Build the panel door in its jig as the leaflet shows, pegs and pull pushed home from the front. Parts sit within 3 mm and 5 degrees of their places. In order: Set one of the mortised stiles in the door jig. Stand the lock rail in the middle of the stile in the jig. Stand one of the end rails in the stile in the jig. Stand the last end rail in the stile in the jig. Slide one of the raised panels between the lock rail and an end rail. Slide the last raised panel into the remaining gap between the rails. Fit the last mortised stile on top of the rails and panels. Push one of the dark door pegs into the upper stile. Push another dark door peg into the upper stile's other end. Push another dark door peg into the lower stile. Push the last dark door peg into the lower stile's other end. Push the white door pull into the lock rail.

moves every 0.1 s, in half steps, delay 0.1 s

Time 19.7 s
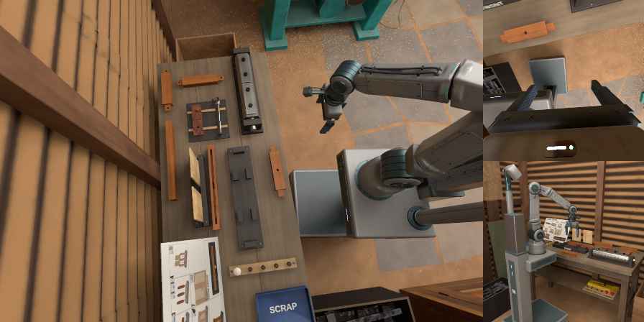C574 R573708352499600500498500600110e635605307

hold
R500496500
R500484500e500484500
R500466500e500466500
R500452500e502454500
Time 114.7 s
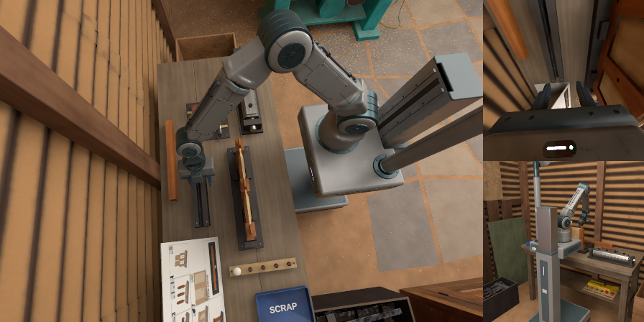C574 R465722292503594466599501512050e522609344

R430570545490500499500
R430570545492500499500
R430568545494500501500
R434568545496500500500
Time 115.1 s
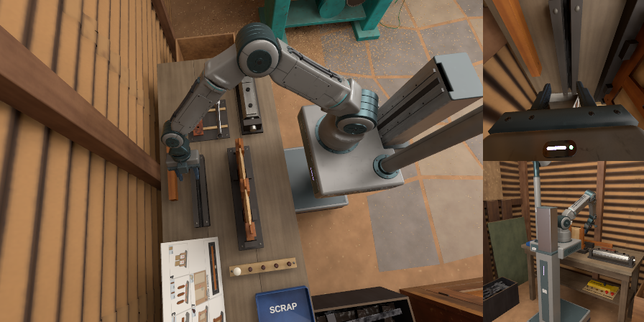C574 R450736301504592461599500512050e509626353

R442562542496500498500
R451550535
R466532523
R481518512
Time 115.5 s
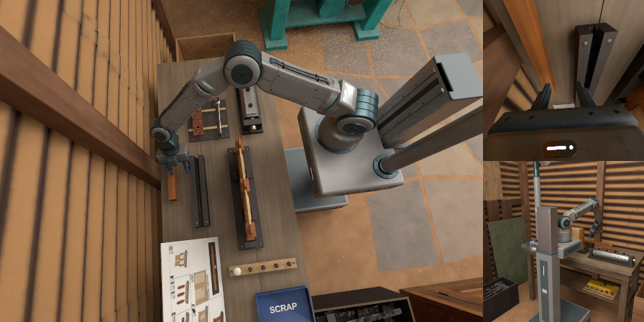C574 R438749309506591458599500513050e502643356

hold
hold
hold
hold
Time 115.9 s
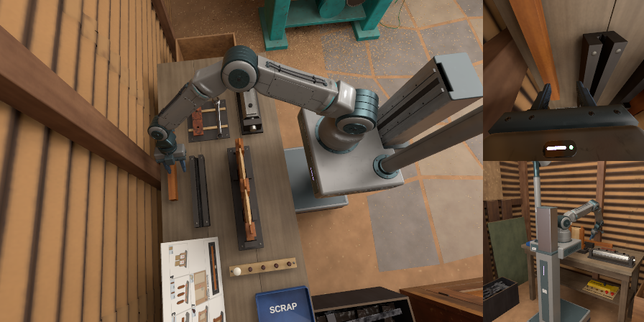C574 R436752311505591458599500513050e501646356

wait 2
R500500502500498500500
hold
R500500500
hold
R496500504
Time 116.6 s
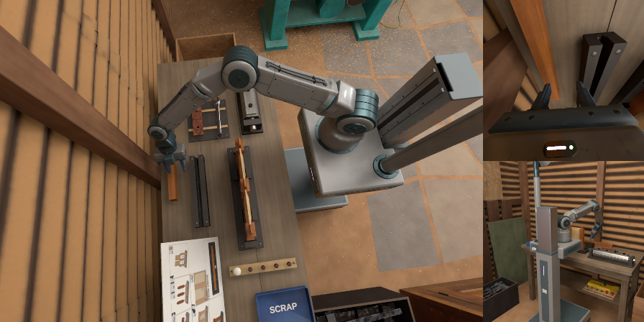C574 R436752311506591458599500513050e501646357

R479500532
R460504562
R447516579
R451528575
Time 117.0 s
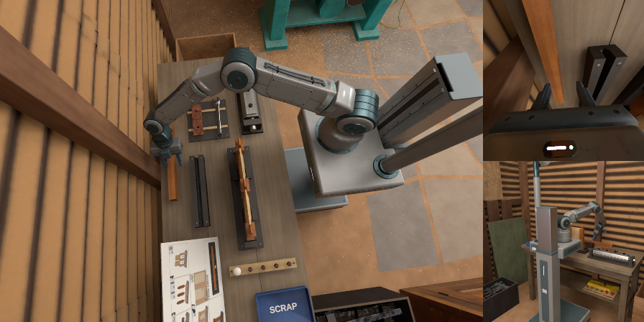C574 R429753321506591458599500513050e499653359

R468548547
R488562519
R498560500
R500544498
